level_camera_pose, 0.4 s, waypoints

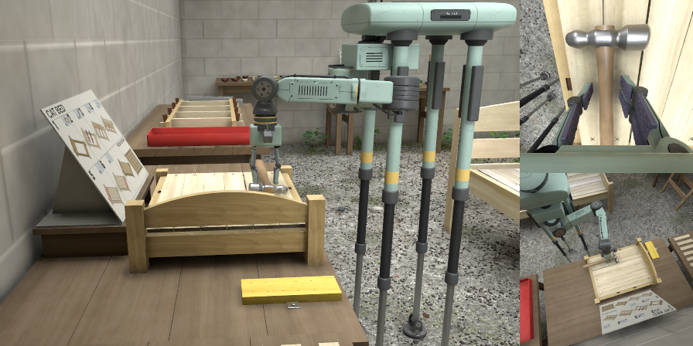R 13 377 1336, 0 100 -4, -100 0 -8, 45. Base. Camera 489, 0 26 96, 100 1 0
R503594584500600496400500492045 B500500500

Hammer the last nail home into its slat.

R503595584500600495400500492005
